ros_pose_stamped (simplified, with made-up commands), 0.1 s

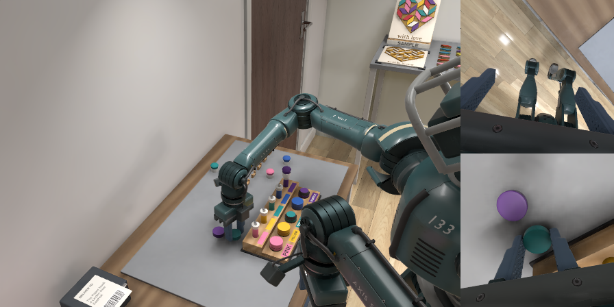R 458 -309 32, 0 0 -100, -80 -60 0, 35. L 377 153 287, 0 0 -100, 0 -100 0, 110. Base. Camera 556 577 913, -9 -82 -56, -99 12 -3
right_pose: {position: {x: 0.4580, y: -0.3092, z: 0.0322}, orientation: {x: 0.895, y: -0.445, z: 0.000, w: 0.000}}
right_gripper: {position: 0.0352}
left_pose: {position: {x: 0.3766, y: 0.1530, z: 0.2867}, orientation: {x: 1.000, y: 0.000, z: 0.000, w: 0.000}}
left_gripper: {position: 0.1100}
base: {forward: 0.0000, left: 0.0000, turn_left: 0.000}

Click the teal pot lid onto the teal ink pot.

right_pose: {position: {x: 0.4514, y: -0.3103, z: 0.0752}, orientation: {x: 0.895, y: -0.446, z: 0.000, w: 0.001}}
right_gripper: {position: 0.0000}
left_pose: {position: {x: 0.3764, y: 0.1531, z: 0.2866}, orientation: {x: 1.000, y: 0.000, z: 0.000, w: 0.001}}
base: {forward: -0.0001, left: -0.0002, turn_left: 0.000}
